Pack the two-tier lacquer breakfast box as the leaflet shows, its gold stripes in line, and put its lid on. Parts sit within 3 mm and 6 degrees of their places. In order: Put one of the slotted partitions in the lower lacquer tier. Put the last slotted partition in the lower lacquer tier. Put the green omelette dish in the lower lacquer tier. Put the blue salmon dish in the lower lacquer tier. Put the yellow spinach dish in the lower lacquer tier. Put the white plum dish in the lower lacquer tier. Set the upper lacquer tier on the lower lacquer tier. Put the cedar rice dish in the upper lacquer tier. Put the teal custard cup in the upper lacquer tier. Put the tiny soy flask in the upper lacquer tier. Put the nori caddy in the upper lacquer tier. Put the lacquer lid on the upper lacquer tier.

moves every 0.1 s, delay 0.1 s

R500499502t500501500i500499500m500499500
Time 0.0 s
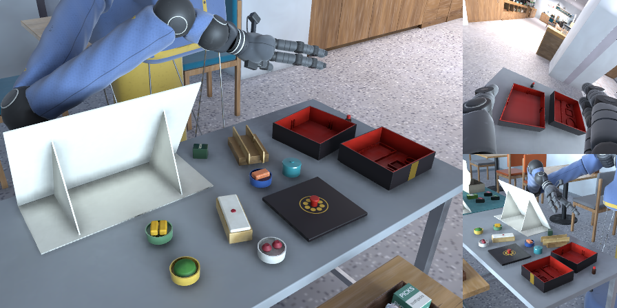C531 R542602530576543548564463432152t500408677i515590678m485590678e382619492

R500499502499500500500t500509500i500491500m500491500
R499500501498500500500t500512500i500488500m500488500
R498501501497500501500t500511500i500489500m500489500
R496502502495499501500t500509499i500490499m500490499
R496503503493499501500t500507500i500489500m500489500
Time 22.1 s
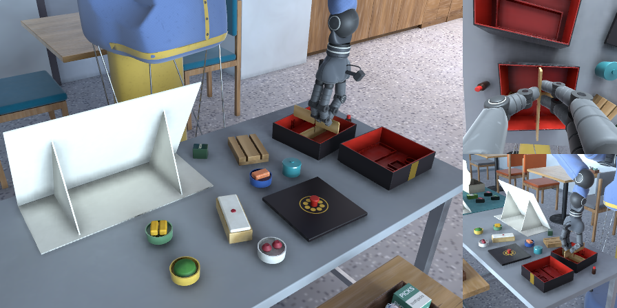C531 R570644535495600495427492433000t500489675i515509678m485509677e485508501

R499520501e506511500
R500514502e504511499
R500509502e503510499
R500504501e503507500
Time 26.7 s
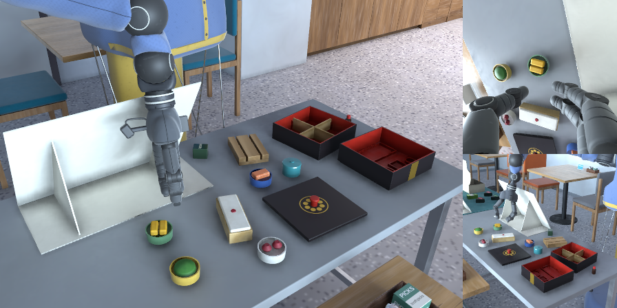C531 R470640440511595472480529593042t500467677i515531678m485532678e360532483

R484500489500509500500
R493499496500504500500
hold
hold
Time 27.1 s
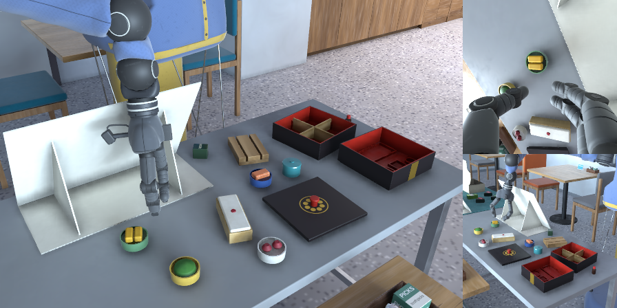C531 R464641435509596472492528596042t500467677i515531678m485532678e354534485

hold
R494498498e496499502
R487498495499499501500
R477498491499497502500
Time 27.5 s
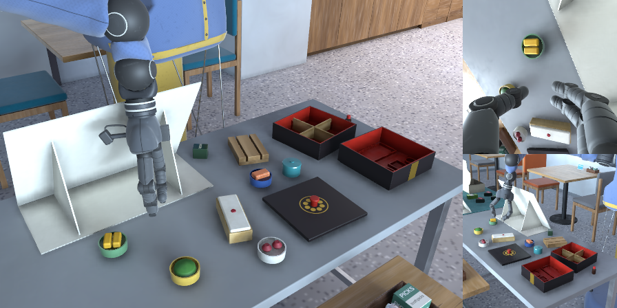C531 R462641434508596472491529595042t500467677i515531678m485532678e354534485

R471498489499496503500
R476498490499497502500
R484498494499498501500
R493498498
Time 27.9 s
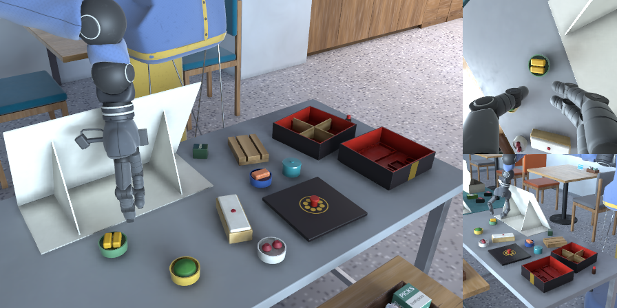C531 R451641429507596471486529595042t500467677i515531678m485532678e346536488

R498498500500500501500
hold
hold
hold
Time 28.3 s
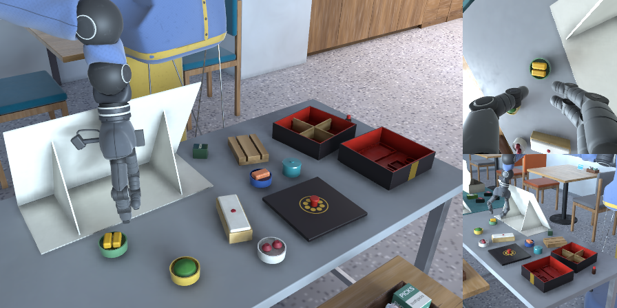C531 R450641429506596471485529594042t500467677i515531678m485532678e345537489

hold
R492500498500501500500
R484501493
R481501491499502500500
R483501493499502500500
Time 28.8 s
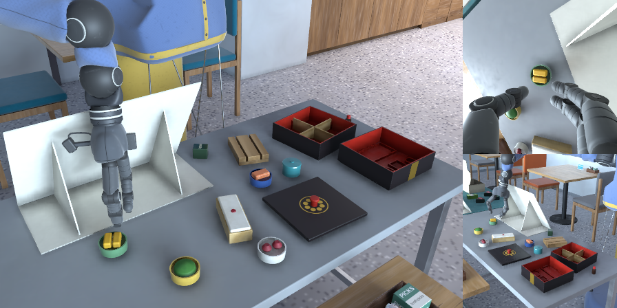C531 R445642426506596471486529595042t500467677i515531678m485532678e342538490

R490500496
hold
hold
hold
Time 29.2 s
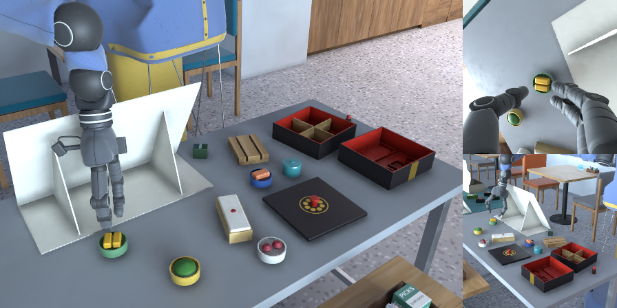C531 R442643425505596471488530595042t500467677i515531678m485532678e340540491

hold
hold
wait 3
R500501500504500501500e508494496
R500504498508500502500
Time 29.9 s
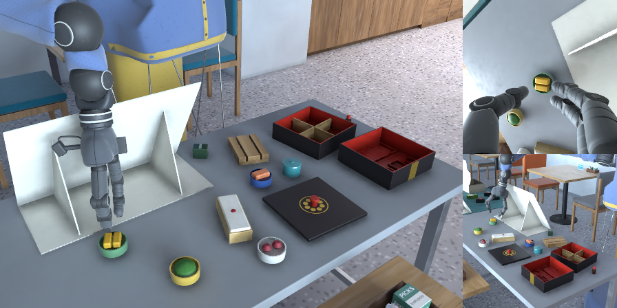C531 R442643425505596472488529595042t500467677i515531678m485532678e340540491

R502510495514500503500
R502515493518500503500
R502516494516500503500
R501515497510500502500
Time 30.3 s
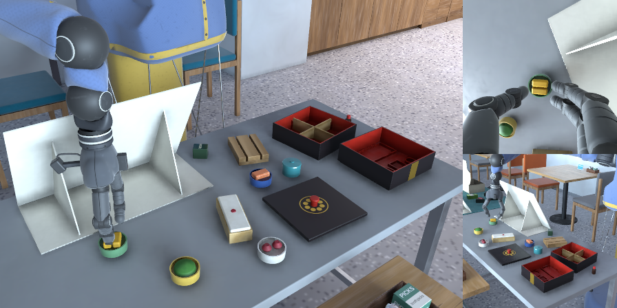C531 R443649422501600493487507599042t500467677i515531678m485532678e351536486

R500511500504500501500
R499507501501500500500
hold
hold
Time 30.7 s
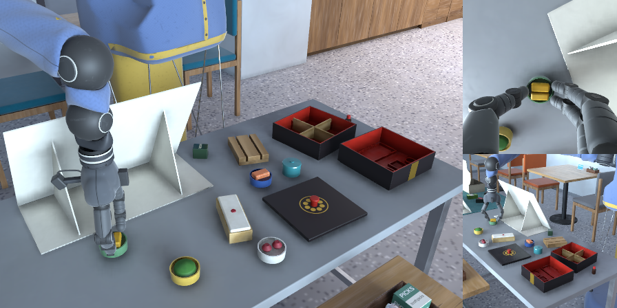C531 R443654422500600500487500599042t500467677i515531678m485532678e358536483

R500502502
R501504503
hold
Rt500504500i500496500m500501500
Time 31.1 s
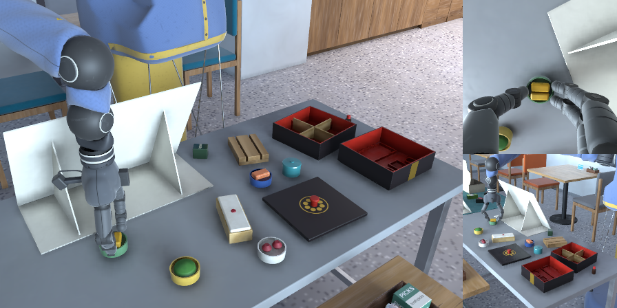C531 R443654422500600500487500599042t500467676i515531678m485532678e358537483

Ri500498500
Rt500504499m500497500
Rt500504499i500497500
Rt500505499m500496500
Ri500496499
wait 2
R500502503
R500500503
R500499502
R499498502
Rt500505499i500496500m500496499
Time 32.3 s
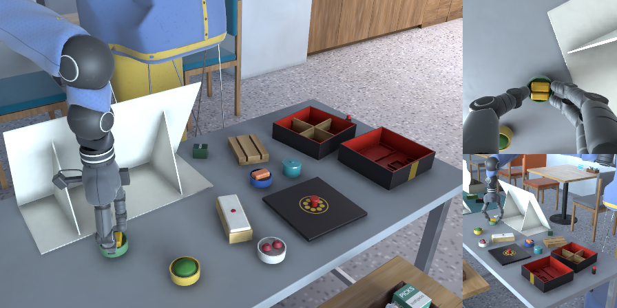C531 R443653422500600500487500599037t500470676i515530677m485530678e358537483

Rt500505499i500495500m500496499
Rt500505499i500495499m500496499
Rt500505499i500495499m500495499
Rt500506498i500494498
Rm500494498
hold
Rt500508498i500492498m500493498
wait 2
R500493502
